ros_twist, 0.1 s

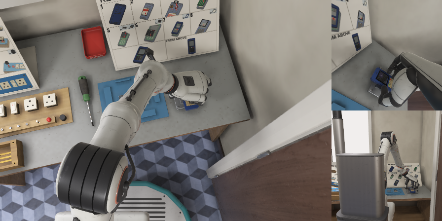R 609 -249 29, 0 0 -100, 23 -97 0, 30, tips 23 30 157, 23 102 158, 9 62 106, -14 57 94, -30 56 85. Camera 230 -174 1054, 29 1 -96, 0 -100 -1

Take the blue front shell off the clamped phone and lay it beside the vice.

twist: {linear: {x: 0.000, y: 0.000, z: -0.005}, angular: {x: 0.00, y: 0.00, z: 0.00}}
gripper: {position: 0.026}
thumb: {thumb_x: 0.005, thumb_y: 0.025, thumb_z: -0.010}
index: {index_x: 0.005, index_y: -0.025, index_z: -0.010}
middle: {middle_x: 0.000, middle_y: 0.000, middle_z: 0.000}
ring: {ring_x: 0.000, ring_y: 0.000, ring_z: 0.000}
little: {little_x: 0.000, little_y: 0.000, little_z: 0.000}
